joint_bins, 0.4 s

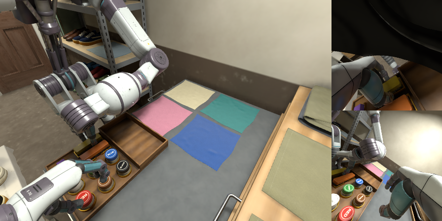R joints 23 59 -13 98 114 -76 -80, 530 -354 191, 2 34 -94, 6 94 34, 54, tips 22 21 153, 30 95 154, 6 96 155. L joints 59 5 -89 99 80 -98 -96, 263 -181 48, 0 -1 -100, 98 -20 0, 39, tips 22 -27 153, 30 -87 155, 6 -86 155. Torso joints 528. Base. Camera 804 -412 606, -39 66 -64, 87 50 -2

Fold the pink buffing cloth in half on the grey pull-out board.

124 118 137 126 119 118 132 117 128 128 128 128 128 128 128 128 128 123 128 130 126 128 127 126 86 128 127 128 128 128 128 128 128 128 136 128 128 128
